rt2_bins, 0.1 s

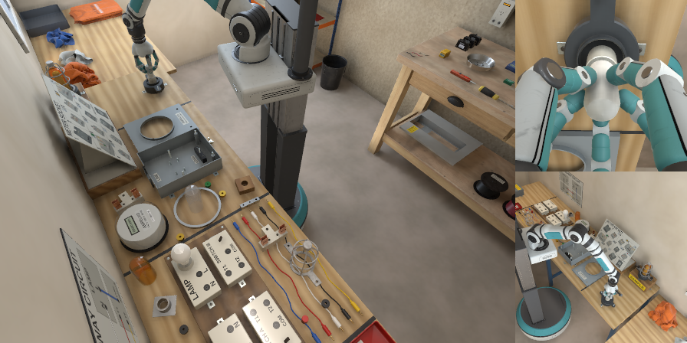R 452 -476 1000, 0 0 -100, -77 63 0, 27, tips 0 -20 147, 21 -7 147, 13 18 147, -13 17 147, -20 -7 147. Base. Camera 414 1011 1889, -22 -58 -78, -94 35 0

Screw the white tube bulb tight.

0 128 128 128 128 128 128 211 128 128 128 128 128 128 128 128 128 128 128 128 128 128 128 128 128 128
